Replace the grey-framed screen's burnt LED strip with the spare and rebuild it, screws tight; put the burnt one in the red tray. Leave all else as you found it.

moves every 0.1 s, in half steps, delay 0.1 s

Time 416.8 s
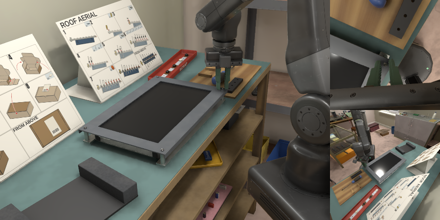C528 R542624519500600500600500510015e568499460

R502498499500464500500
hold
hold
hold
hold
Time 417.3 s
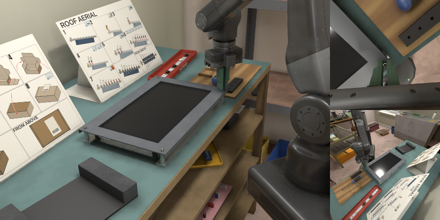C528 R542624519500600500592500540007e568499460

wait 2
R500500500500548500500
R500500500500596500500
R500500500500612500500
R500500500500614500500
R500500500500616500500
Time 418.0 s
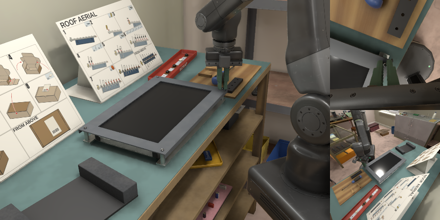C528 R542624519500600500599500484007e568499460

R500500500500616500500
R500500500500614500500
R500500500500614500500
R500500500500616500500
R500500500500616500500
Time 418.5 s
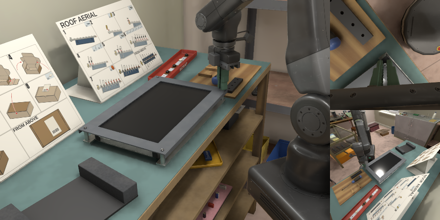C528 R542624519500600500543500410007e568499460

R500500500500616500500
R500500500500616500500
R500500500500614500500
R500500500500614500500
R500500500500616500500
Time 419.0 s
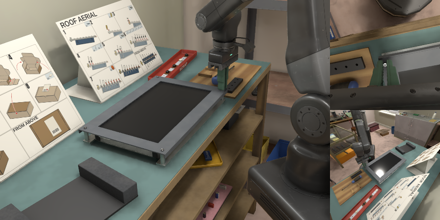C528 R542624519500600500432500427007e568499460

R500500500501616502500
R500500500501614502500
R500500500500614500500
R500500500500616500500
R500500500500616500500
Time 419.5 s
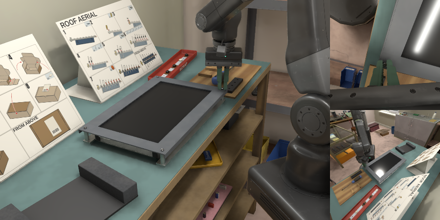C528 R542624519500600500403500526007e568499460

R500500500500616500500
R500500500500614500500
R500500500500614500500
R500500500500616500500
R502500499500616500500
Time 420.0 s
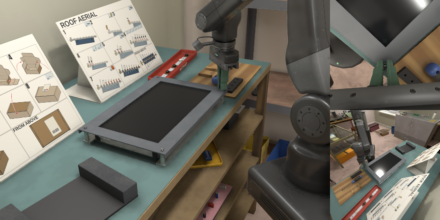C528 R542624519500600500477500597007e567499460

R502500499500612500500
R502500499500590500500
R500500500500566500510
R500500500500536500508
hold
